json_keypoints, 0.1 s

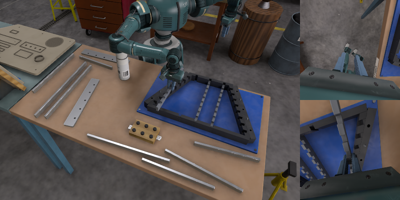R 498 -252 117, -1 0 -100, -82 -57 0, 12. L 325 246 209, 0 0 -100, 38 -92 -1, 28. Base. Camera 1159 -727 936, -58 31 -75, 47 88 0
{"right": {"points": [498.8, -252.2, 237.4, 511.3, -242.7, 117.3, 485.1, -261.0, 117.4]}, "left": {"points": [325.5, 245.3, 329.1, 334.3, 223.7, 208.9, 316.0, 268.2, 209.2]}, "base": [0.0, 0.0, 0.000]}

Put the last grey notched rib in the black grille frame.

{"right": {"points": [519.5, -202.0, 236.4, 527.8, -196.2, 116.4, 511.7, -208.2, 116.4]}, "left": {"points": [325.3, 245.4, 329.1, 334.1, 223.7, 209.0, 315.8, 268.2, 209.2]}, "base": [0.0, 0.1, 0.000]}
